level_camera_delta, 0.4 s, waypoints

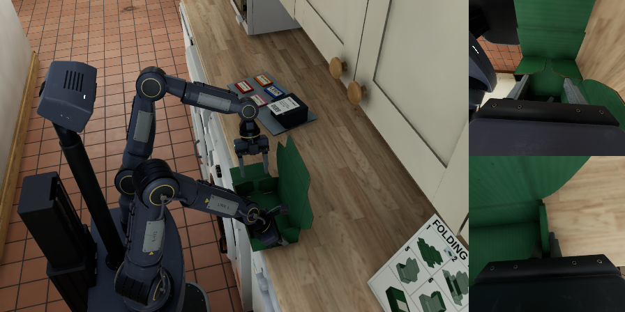R 105 1138 788, 54 83 12, 21 0 -98, 9. L 21 1060 1018, 8 91 -40, 98 0 19, 70. Base. Camera 1164, -3 69 72, 100 5 0

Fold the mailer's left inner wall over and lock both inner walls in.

R500503500500501498497 L459508526482490502538 B500500500
